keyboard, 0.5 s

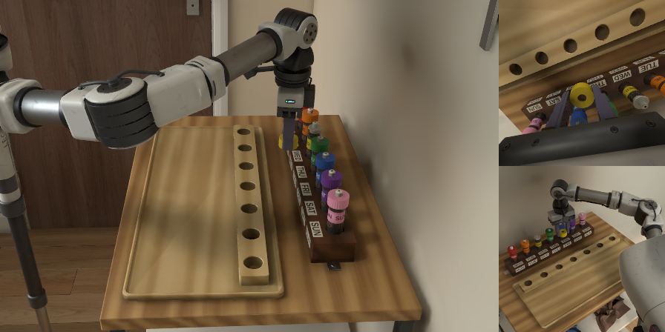R 88 552 1002, 0 100 0, 10 0 100, 37. Base. Camera 696, 1 53 85, 100 -2 0

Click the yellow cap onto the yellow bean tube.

> d54 r11 w83 x36
